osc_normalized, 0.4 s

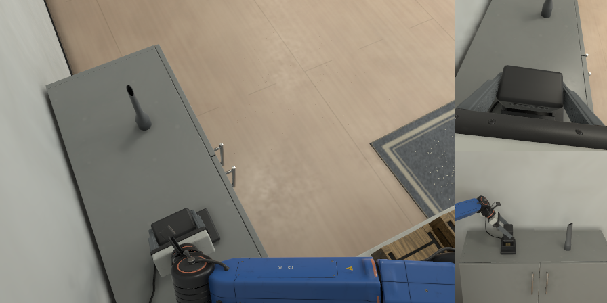R 761 -513 914, 0 -69 -73, -100 0 -1, 104. Camera 730 -206 1891, -17 -40 -90, -90 43 -2

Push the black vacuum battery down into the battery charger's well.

[-0.031, 0.007, -0.076, 0.000, 0.000, 0.000, -0.46]
